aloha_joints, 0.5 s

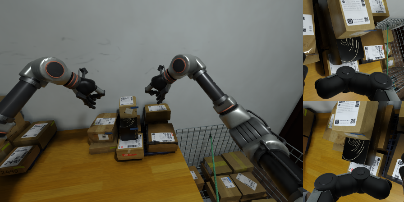R joints 76 24 -39 78 -111 84 -60, 711 -81 373, 48 53 -70, 29 -85 -44, 32, tips 0 24 98, 23 74 147, 0 74 147, -23 74 147. L joints 77 29 -41 78 -106 82 -63, 711 119 372, 48 -53 -70, -30 -85 44, 32, tips 0 -24 98, 23 -74 146, 0 -74 147, -23 -74 147. Torso joints 627. Base. Camera 141 -14 636, 88 -14 -46, -15 -99 0
[1.340, 0.508, -0.722, 1.355, -1.842, 1.436, -1.095, 0.25, 0.000, -0.024, 0.098, 0.023, -0.074, 0.146, 0.000, -0.074, 0.147, -0.023, -0.074, 0.147, 1.327, 0.412, -0.679, 1.354, -1.938, 1.467, -1.041, 0.26, 0.000, 0.024, 0.098, 0.023, 0.074, 0.147, 0.000, 0.074, 0.147, -0.023, 0.074, 0.147, 0.627, 0.000, 0.000, 0.000]

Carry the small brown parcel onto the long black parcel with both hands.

[1.320, 0.543, -0.687, 1.465, -1.837, 1.483, -1.030, 0.69, 0.000, 0.053, 0.146, 0.023, -0.060, 0.147, 0.000, -0.059, 0.146, -0.023, -0.060, 0.147, 1.318, 0.450, -0.669, 1.464, -1.920, 1.506, -0.969, 0.70, 0.000, -0.053, 0.145, 0.023, 0.060, 0.147, 0.000, 0.059, 0.146, -0.023, 0.060, 0.147, 0.628, 0.000, 0.000, 0.000]
